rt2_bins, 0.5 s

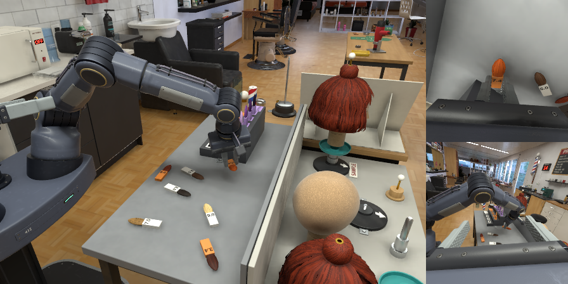R 342 -89 358, 29 95 -7, 93 -27 24, 110. L 589 305 59, -6 34 -94, -85 -52 -13, 21. Base. Camera 836 -460 559, -32 82 -48, 93 36 -2

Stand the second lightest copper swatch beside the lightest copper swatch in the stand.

0 128 128 128 128 128 128 0 87 150 156 88 81 167 254 128 128 128
